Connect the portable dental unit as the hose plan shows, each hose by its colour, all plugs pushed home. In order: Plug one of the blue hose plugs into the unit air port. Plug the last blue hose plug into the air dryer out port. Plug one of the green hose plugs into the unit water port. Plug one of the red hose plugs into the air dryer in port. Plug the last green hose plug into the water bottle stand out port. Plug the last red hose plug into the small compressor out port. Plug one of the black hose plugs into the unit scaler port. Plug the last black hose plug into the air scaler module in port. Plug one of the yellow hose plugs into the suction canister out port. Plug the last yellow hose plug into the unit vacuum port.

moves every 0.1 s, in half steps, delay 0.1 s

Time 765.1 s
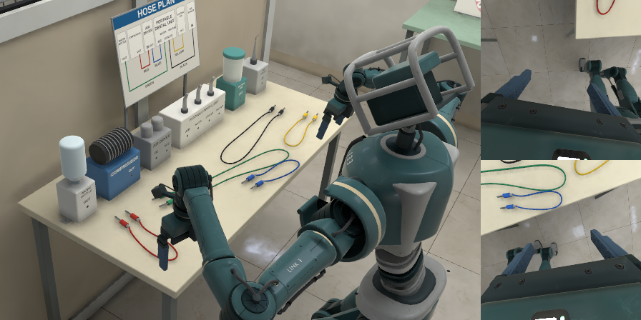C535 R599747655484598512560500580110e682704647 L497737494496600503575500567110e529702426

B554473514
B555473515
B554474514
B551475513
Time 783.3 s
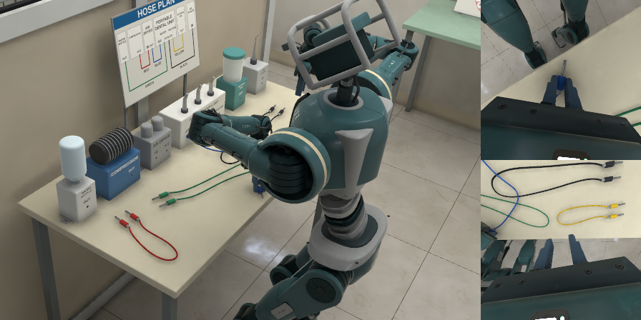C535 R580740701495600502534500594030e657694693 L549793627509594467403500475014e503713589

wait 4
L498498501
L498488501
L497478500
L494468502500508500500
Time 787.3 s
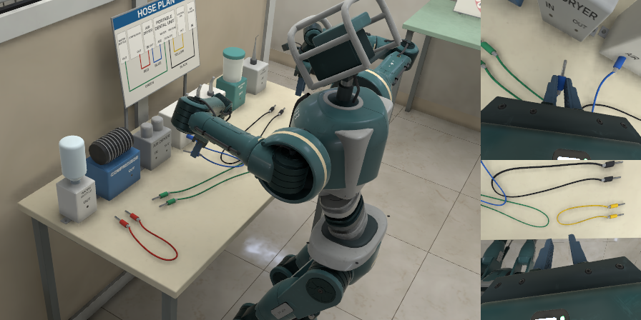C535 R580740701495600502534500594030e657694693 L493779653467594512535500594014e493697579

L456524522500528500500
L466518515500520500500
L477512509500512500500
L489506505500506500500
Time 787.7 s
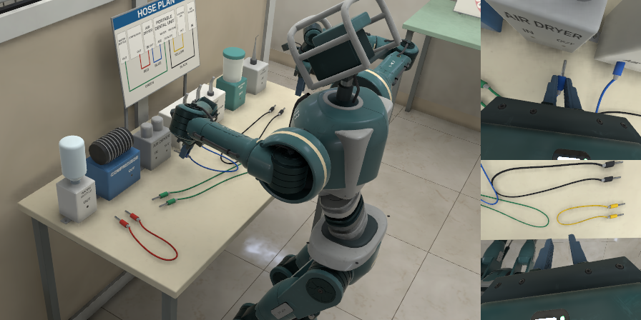C535 R580740701495600502534500594030e657694693 L485783657470594518552500585014e492702578

hold
hold
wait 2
L494500499
L488502497
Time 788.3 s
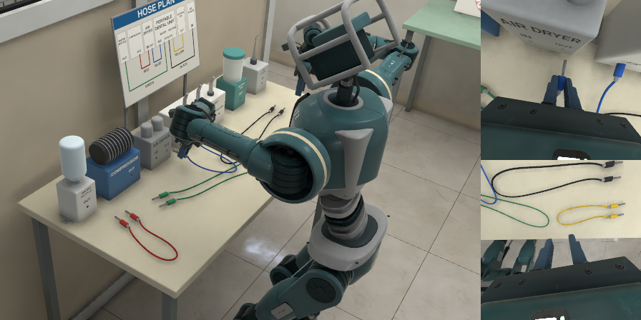C535 R580740701495600502534500594030e657694693 L484783657471594518553500585014e492703578

L485504496500502500500
L483504497
L484502502
L486500505
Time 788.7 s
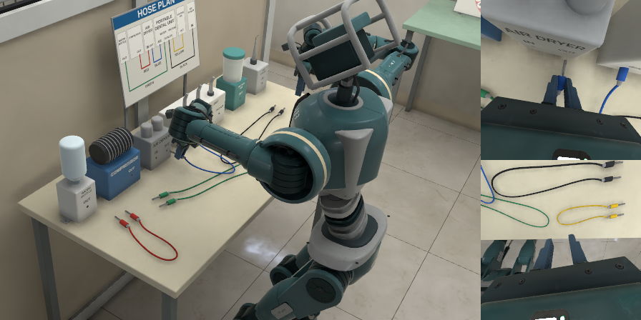C535 R580740700495600502534500594030e657694693 L481784657471594518554500584014e492703577

L489498508
L487500509
L484500512
L478500514501500502500
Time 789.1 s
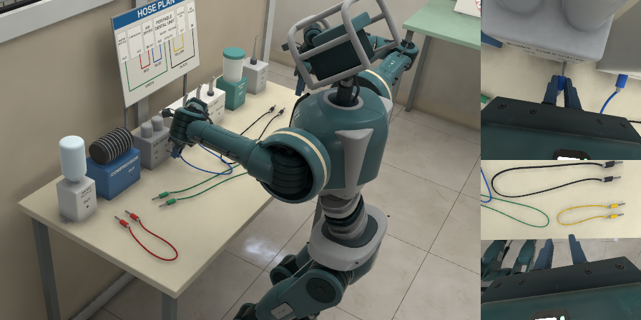C535 R580740700495600502534500594030e657694693 L477784658471594518554500584014e493705578

L475500516
L470500520
L468500521
L463502524
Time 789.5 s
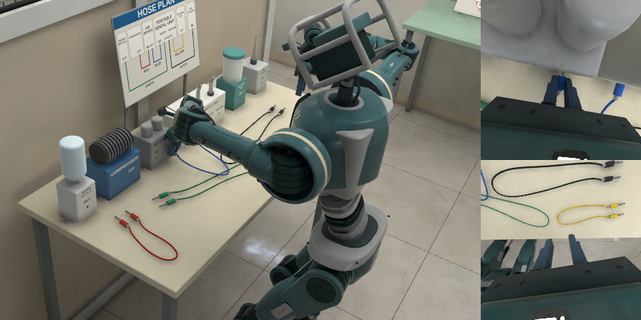C535 R580740700495600502534500594030e657694693 L475784660471594517554501584014e494707580

L475502516
L478500514
L490500507
L500500500
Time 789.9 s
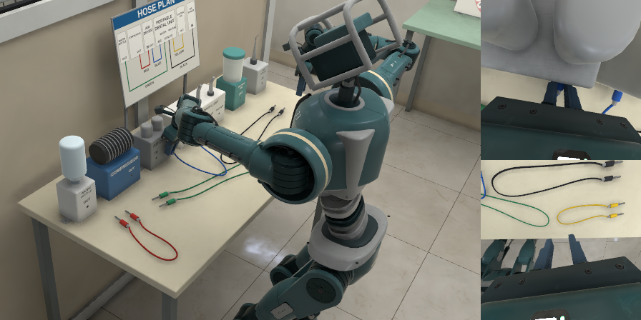C535 R580740700494600502534500594030e657694693 L473784662472594517554501584014e496708582

L502500499
hold
hold
hold
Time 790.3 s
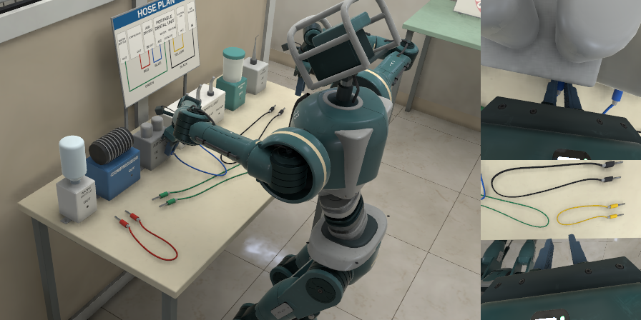C535 R580740701495600502534500594030e657694693 L473784662470594519554500584014e494707580

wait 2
R493504493500498500500 L503500500500500500517
R480508482500494500500 L503498500
R460514469501490502500 L508488497
R443518455501486504500 L507478490
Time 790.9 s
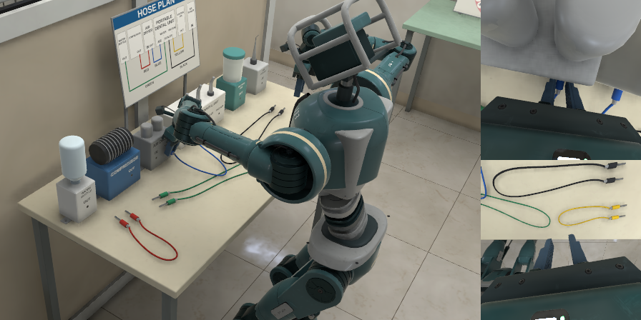C535 R578741699495600502532500595030e655696695 L473784662471594519554500584023e495707580

R429524443502480506500 L512464479
R420528437502478506500 L516454464500502497500
R415530431500478507500e399570524 L514450441499502496500e462444444
R416528432500478507500e402558514 L508456423496502495500e463444433
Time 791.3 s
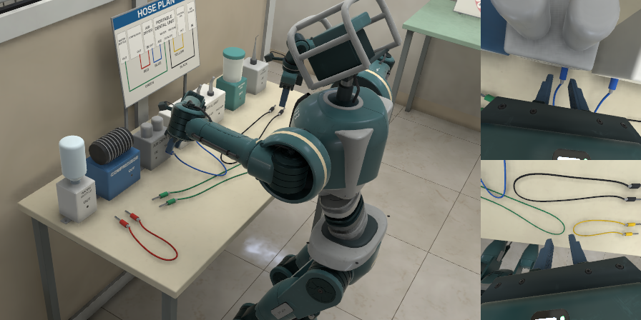C535 R563746687491600502518500598030e639711701 L476777657471594519555500584031e490700575

R416528432500476507500 L503462406495504494500
R416528432500478507500 L500470398495504494500
R416528432500478507500 L498472395495504494500
R416528432500476507500 L497474394494504492500
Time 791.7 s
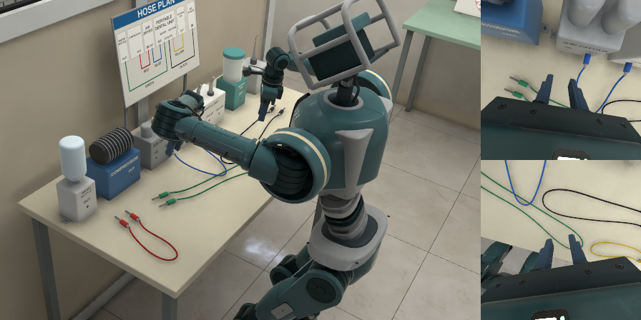C535 R545752672486599500501500600030e616723703 L477768637475595518557500582031e482689557

R416528432497476507500 L496474392494504492500
R415530431497478507500 L497474394495504494500
R417530429499478508500 L497474394495506494500
R419528433499476508500 L497474394493506493500e508484398
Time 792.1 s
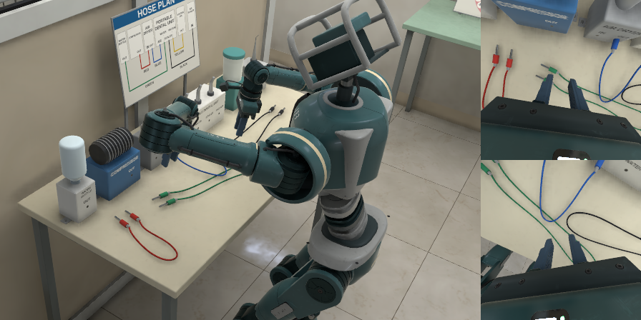C535 R526759657481598497484500599030e595731697 L476762614480597516559499581031e478685534

R416528432499476508500 L499474392493504493500e515486395
R417528434497478507500 L498474395495504494500e522494395
R419526433497478507500 L497474394494504492500
R418528431497476507500 L496474392493504493500
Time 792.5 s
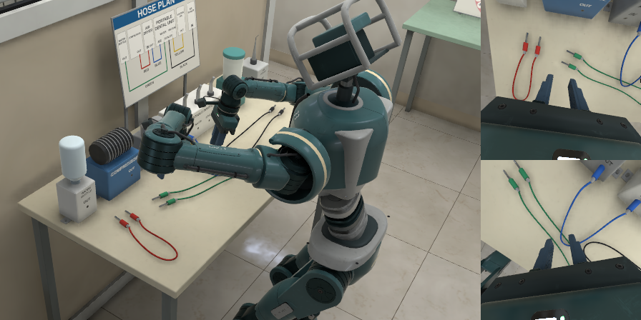C535 R506766640477597491464500593030e575736685 L476755588485598513563499578031e483683505

R416528432497476507500 L497474394494504495500
R417528434496478508500 L498474395495504494500
R420530434496478508500 L497474394494504492500
R424532436496478508500 L497474394493506493500
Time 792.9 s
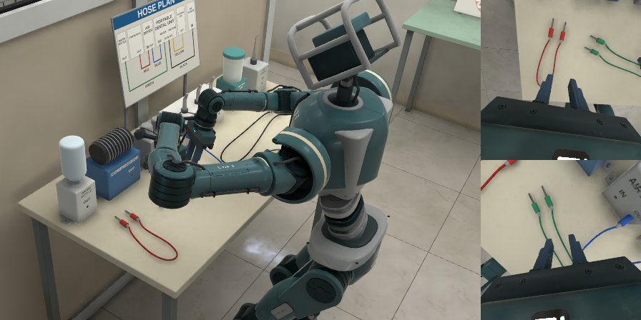C535 R488772624475596484448500585030e561737671 L475749565490599510565499576031e495689483

R434534447496482505500 L494474393494506495500
R449532460496486505500 L495474395494504495500
R471528477498490504500 L498476405494504495500
R486524491 L498480420494504495500
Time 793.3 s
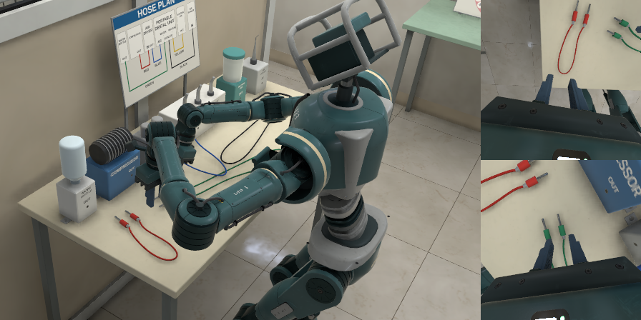C535 R475778613474594479438500578030e554736662 L475744545494600507567499574031e505697471

R494512499498498501500 L498486442
L497490462498500497500
R500500503
L499500496
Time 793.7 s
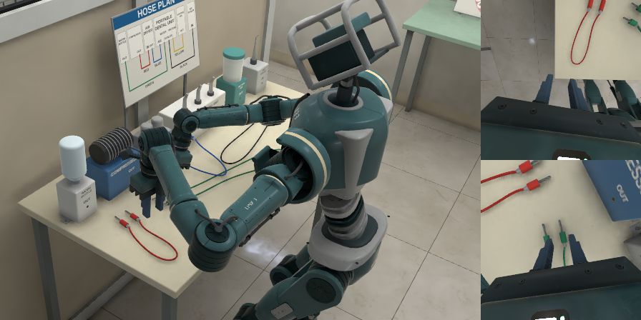C535 R474781612474594478436500577030e554737660 L474740532496600504569499573031e513703465

hold
hold
R500510500
R497520500
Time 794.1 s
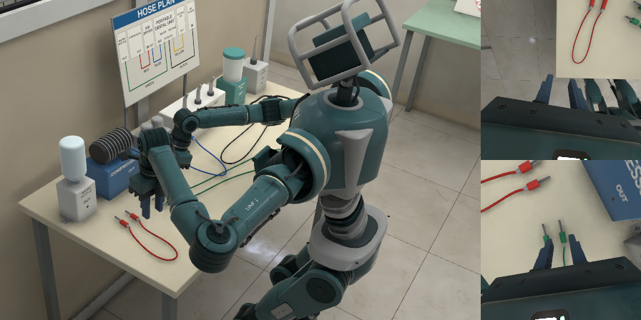C535 R473782612474594478436500577030e554737660 L474740531497600504568499573031e513703465

R494532499501498502500
R494540499
R498540497
R499532498
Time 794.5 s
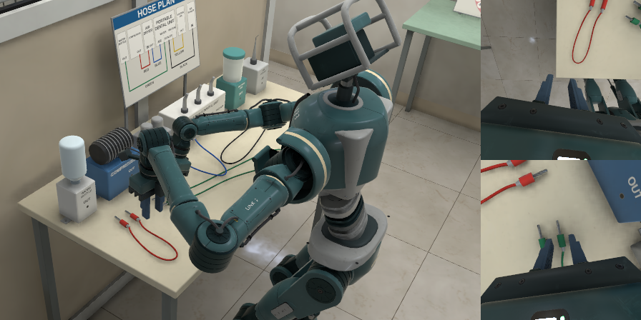C535 R472789612474594478435500576030e554739658 L474740531497600504568499573031e513703465

R500520500
R500512500
hold
hold
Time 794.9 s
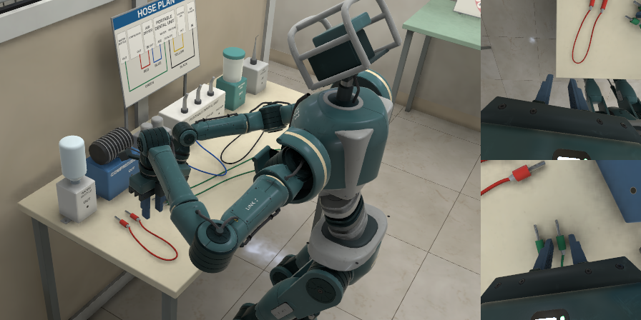C535 R472792612474594478435500576030e555741656 L474740531497600504568499573031e513703465

hold
R500502500500500500469
hold
hold
hold
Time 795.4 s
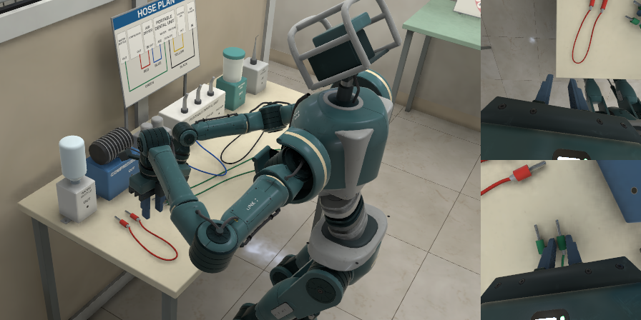C535 R472792612474594478435500576016e555741656 L474740531497600504568499573031e513703465

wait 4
R498500501
hold
R498496501
R501486502
R513472501500504500500e505490521
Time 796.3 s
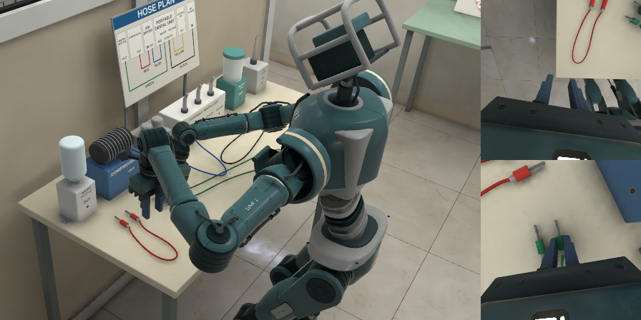C535 R472792612474594478435500576013e555741657 L474740531497600504568499573031e513703465

R529460499500510500500
R550456501500516500500
R570456501500524500500
R588462503499530498500
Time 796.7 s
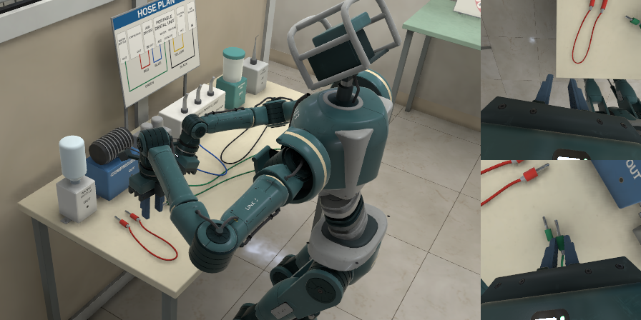C535 R481783612471594481443499582013e558740663 L474740531497600504568499573031e513703465

R595470505499532498500
R595476515499534498500
R587482531499534498500
R579488551499534498500
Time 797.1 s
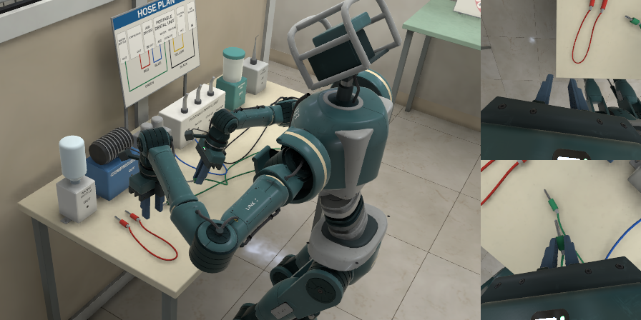C535 R503776616467594489468500595013e571745675 L474740531497600504568499573031e513703465

R569494571500534497500
R562500586500534497500
R559502591499534498500e579492551
R551502594500534500500
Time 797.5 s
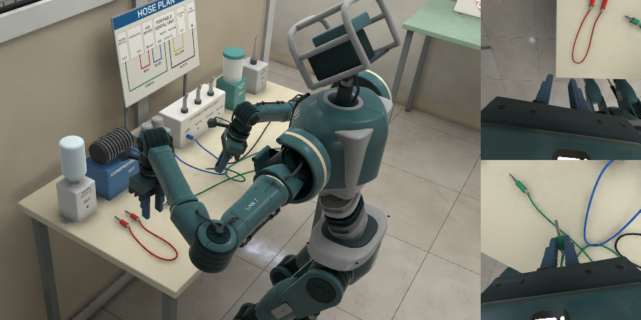C535 R516776631466594496490500600013e583747683 L474740531497600504568499573031e513703465

R539502595502534499500
R520504596502534499500
R499506597500536500500
R477508598500536500500
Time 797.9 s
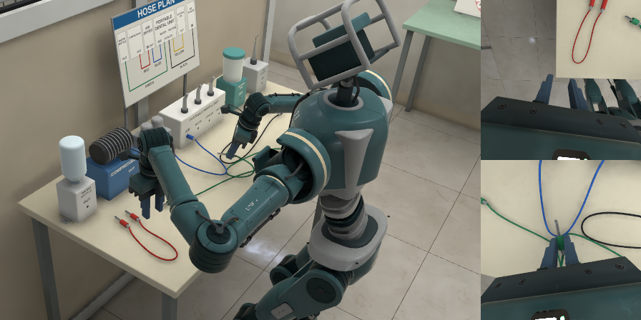C535 R522776655466594506520501598013e601743692 L474740531497600504568499573031e513703465

R463508599502534499500
R457510598502532499500
R453516596500528500500
R456520589501524502500
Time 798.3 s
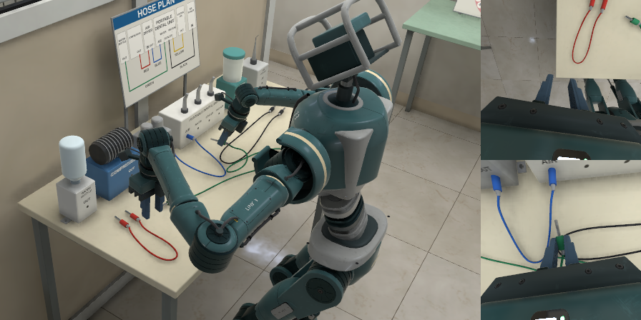C535 R514778674469594514541500591013e600741693 L474740531497600504568499573031e513703465

R464522576501518502500
R472520557501512502500
R483516537501508502500
R490510520
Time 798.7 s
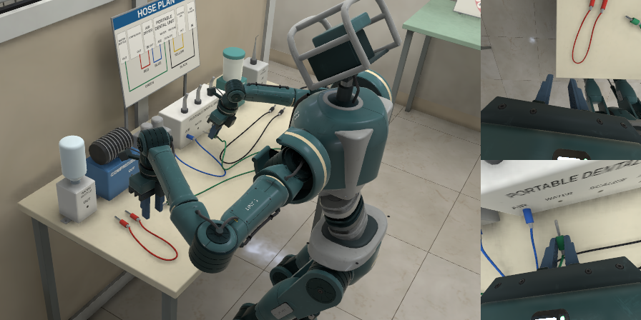C535 R506783689471594518552500585013e596741692 L474740531497600504568499573031e513703465

R495504506
hold
hold
hold
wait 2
